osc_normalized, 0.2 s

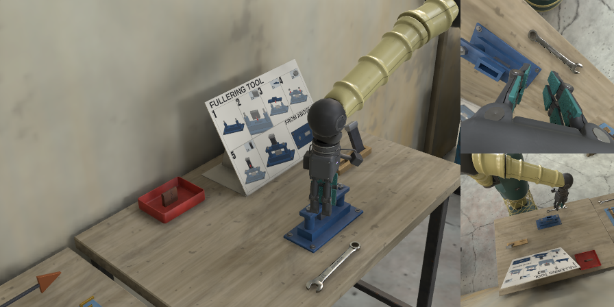R 634 203 150, 1 0 -100, -9 100 0, 36. Base. Camera 223 1330 988, 44 -74 -50, -87 -48 -5

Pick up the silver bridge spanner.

[-0.140, 0.098, -0.012, -0.001, -0.005, 0.508, 0.36, 0.000, 0.000, 0.000]
